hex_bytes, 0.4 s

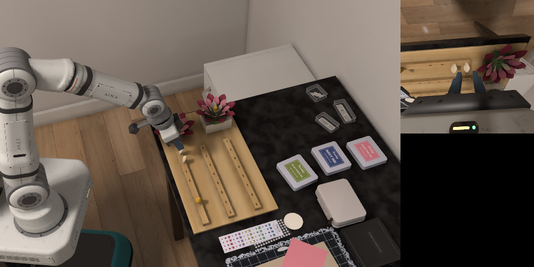R -88 1177 960, 29 95 12, -34 -2 94, 25. Base. Camera 1258, -1 76 65, 100 2 0

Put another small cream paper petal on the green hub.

80A7F08588187FC82CC57800800800
